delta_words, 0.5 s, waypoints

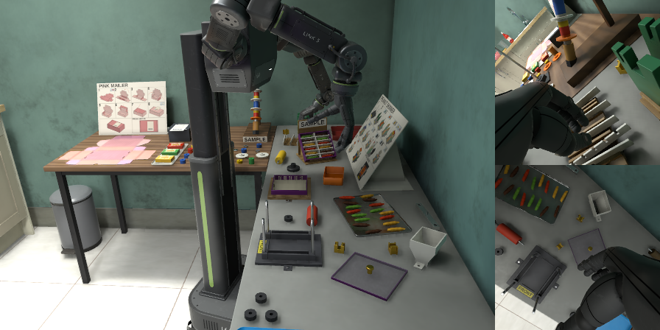R 179 339 1023, -69 71 15, 69 71 -15, 81, tips 13 -10 103, 18 89 104, 3 90 105, -11 90 102, -24 88 86. L 261 634 2061, -8 100 1, 99 8 -14, 7, tips 13 -29 105, 20 -49 105, 5 -49 105, -8 -34 56, -18 -33 50. Base. Camera 716, -2 37 93, 100 6 0

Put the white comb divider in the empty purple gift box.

R right 0 L left 4 down 52 away 3 tipnear 1 cw 1 tipright 7 close 1t500500500i500500500m500500499r500500500l500500500 B500500500
